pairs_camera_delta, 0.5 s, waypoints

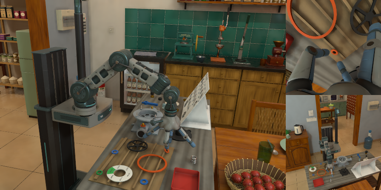R 128 244 1240, -3 94 34, 30 -32 90, 40, tips 0 -29 157, 124 0 138, 0 29 157, -124 0 138. Base. Camera 705, 3 -94 -34

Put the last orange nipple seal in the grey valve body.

position x=-1 y=+33 z=+14 rotation rx=-0.5 ry=-0.2 rz=+0.5 grip=+1 thumb thumb_x=+0 thumb_y=+0 thumb_z=+0 index index_x=+1 index_y=+0 index_z=-1 middle middle_x=+0 middle_y=+0 middle_z=+0 ring ring_x=+0 ring_y=+0 ring_z=+0
